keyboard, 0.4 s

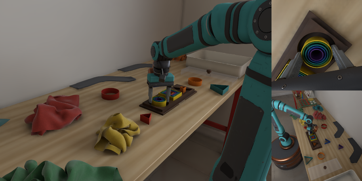R 118 427 906, 0 100 0, -98 0 -18, 69. Camera 462, 1 39 92, 100 -3 0

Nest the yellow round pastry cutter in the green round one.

> z10
